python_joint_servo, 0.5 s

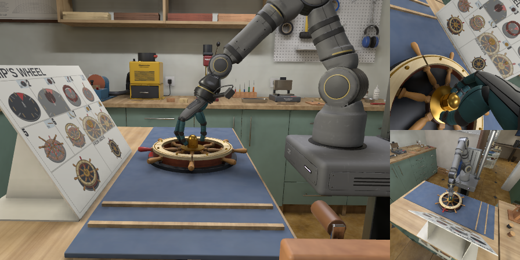R joints 43 17 40 122 -3 18 -21, 464 3 65, -14 -6 -99, 94 30 -15, 38, tips 12 14 105, 17 64 105, 3 64 106. Torso joints 579. Base. Camera 450 808 268, 1 -98 -21, -100 -2 1
arm.servo_j([0.743, 0.303, 0.706, 2.134, -0.054, 0.310, -0.370])
arm.gripper.move(0.038)
arm.move_thumb(0.012, 0.014, 0.105)
arm.move_index(0.017, 0.064, 0.105)
arm.move_middle(0.003, 0.064, 0.106)
torso.move(0.579)
base.move(0.000, 0.000, 0.000)

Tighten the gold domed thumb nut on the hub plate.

arm.servo_j([1.008, 0.792, 1.078, 1.762, -0.219, 0.929, -1.408])
arm.move_thumb(0.013, 0.014, 0.105)
